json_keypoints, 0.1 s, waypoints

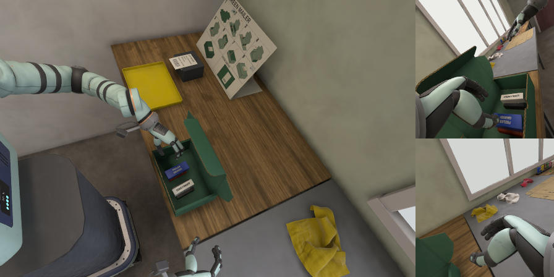R 456 -286 969, 59 66 -47, 67 -72 -16, 39, tips 13 13 105, 18 65 105, 3 65 105. L 466 7 915, 4 -34 -94, -73 64 -26, 39, tips 12 -13 104, 17 -65 105, 3 -65 105. Base. Camera 365 -293 1557, 32 41 -85, 90 -42 14
{"right": {"points": [384.4, -365.0, 1025.2, 435.9, -265.1, 973.9, 475.5, -307.6, 964.5], "thumb": [13.0, 13.5, 104.6], "index": [17.6, 65.0, 105.0], "middle": [3.1, 65.0, 105.5]}, "left": {"points": [461.2, 47.7, 1027.5, 444.3, 26.2, 907.0, 487.2, -11.5, 922.2], "thumb": [12.4, -13.2, 104.4], "index": [17.5, -65.3, 105.1], "middle": [3.5, -64.5, 105.1]}, "base": [0.0, 0.0, 0.000]}

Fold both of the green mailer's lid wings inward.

{"right": {"points": [384.9, -364.7, 1025.5, 436.3, -265.0, 973.8, 475.5, -307.2, 964.4], "thumb": [13.1, 13.9, 103.8], "index": [17.5, 64.3, 105.2], "middle": [3.1, 65.6, 105.1]}, "left": {"points": [465.0, 100.7, 1031.7, 445.5, 54.7, 918.6, 498.3, 32.2, 934.3], "thumb": [12.5, -12.8, 104.4], "index": [17.5, -65.5, 105.1], "middle": [3.5, -64.6, 105.0]}, "base": [0.2, 0.2, 0.000]}
